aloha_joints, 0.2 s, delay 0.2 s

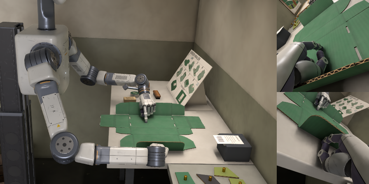R joints 22 40 -20 74 104 -74 -85, 522 -255 -15, 8 39 -92, 18 90 40, 0, tips 32 78 94, 29 108 122, 5 40 64, -10 38 59, -22 38 55. L joints 24 36 -29 89 86 -67 -64, 517 158 -7, 5 -24 -97, -20 95 -25, 0, tips 33 -78 94, 29 -113 120, 5 -40 64, -10 -37 59, -21 -37 54. Torso joints 695. Base. Camera 348 -1442 745, 7 93 -35, 100 -6 5
[0.420, 0.628, -0.509, 1.548, 1.508, -1.170, -1.109, 0.00, 0.033, -0.078, 0.094, 0.029, -0.113, 0.120, 0.005, -0.040, 0.064, -0.010, -0.037, 0.059, -0.021, -0.037, 0.054, 0.376, 0.702, -0.354, 1.295, 1.820, -1.296, -1.489, 0.00, 0.032, 0.078, 0.094, 0.029, 0.108, 0.122, 0.005, 0.040, 0.064, -0.010, 0.038, 0.059, -0.022, 0.038, 0.055, 0.695, 0.000, 0.000, 0.000]

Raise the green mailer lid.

[0.423, 0.625, -0.520, 1.546, 1.489, -1.169, -1.098, 0.00, 0.033, -0.078, 0.094, 0.028, -0.107, 0.123, 0.005, -0.040, 0.064, -0.010, -0.037, 0.059, -0.021, -0.037, 0.054, 0.353, 0.640, -0.316, 1.255, 1.893, -1.305, -1.557, 0.00, 0.032, 0.078, 0.094, 0.029, 0.111, 0.121, 0.005, 0.040, 0.064, -0.010, 0.038, 0.058, -0.022, 0.038, 0.055, 0.694, 0.000, 0.000, 0.000]
